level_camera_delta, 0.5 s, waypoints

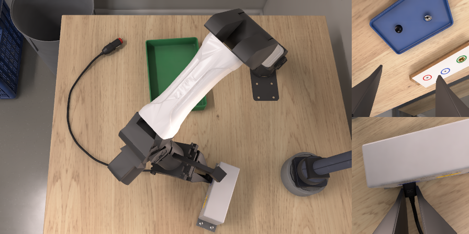R 110 792 144, 51 84 -19, -36 1 -93, 17. L 17 739 -154, -33 94 3, -66 -21 -72, 75. Camera 848, 5 94 34, 100 -5 0

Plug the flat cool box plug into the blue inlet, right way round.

R498502499500500501527 L500500500
